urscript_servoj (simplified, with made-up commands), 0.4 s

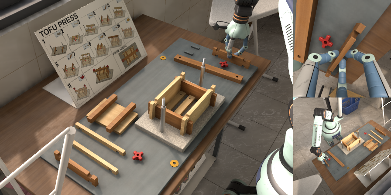R joints 47 31 92 14 54 35, 349 -373 47, 0 8 -100, -1 -100 -8, 16, tips 0 -17 146, 13 8 146, -13 8 146. Torso joints 181. Base. Camera -28 767 848, 43 -60 -68, -81 -59 1
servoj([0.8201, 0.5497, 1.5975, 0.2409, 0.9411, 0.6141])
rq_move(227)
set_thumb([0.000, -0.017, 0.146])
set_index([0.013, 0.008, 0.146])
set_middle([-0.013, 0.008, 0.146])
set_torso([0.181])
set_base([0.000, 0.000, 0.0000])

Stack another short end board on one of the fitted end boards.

servoj([0.8256, 0.5170, 1.5844, 0.2338, 0.9865, 0.6218])
rq_move(244)
set_thumb([0.000, 0.007, 0.133])
set_index([-0.011, -0.007, 0.128])
set_middle([0.013, -0.008, 0.127])
